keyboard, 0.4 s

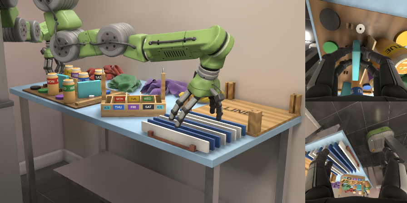R 132 375 1152, -16 94 31, -89 0 -46, 126, tips 18 -74 147, 18 74 147, -18 74 147, -18 -74 147. L -529 444 2114, 7 100 -5, 60 0 80, 15, tips 18 16 146, 18 -15 146, -18 -15 146, -18 15 146. Base. Camera 532, 0 27 96, 100 0 0

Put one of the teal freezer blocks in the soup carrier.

L> d7 r44 s16 e2 x14
